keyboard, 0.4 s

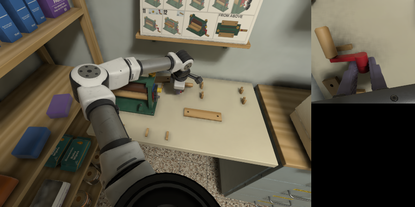R 119 566 574, 5 97 25, -18 25 -95, 21. Base. Head 10 50. Camera 604, 0 76 65, 100 0 0

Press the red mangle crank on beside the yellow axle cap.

> a14 r42 s43 k13 q5 l6 x21
